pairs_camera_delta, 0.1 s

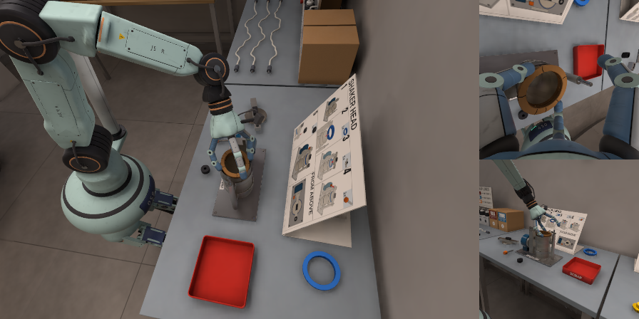R -7 13 679, 25 90 35, -71 42 -56, 103, tips 0 -50 145, 63 36 147, -49 26 147. Camera 731, -9 -58 -81

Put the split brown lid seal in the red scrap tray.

position x=+0 y=+0 z=-2 rotation rx=-0.1 ry=+0.0 rz=+0.0 grip=-16 thumb thumb_x=+0 thumb_y=+9 thumb_z=-1 index index_x=+0 index_y=+0 index_z=+0 middle middle_x=+9 middle_y=-9 middle_z=+0
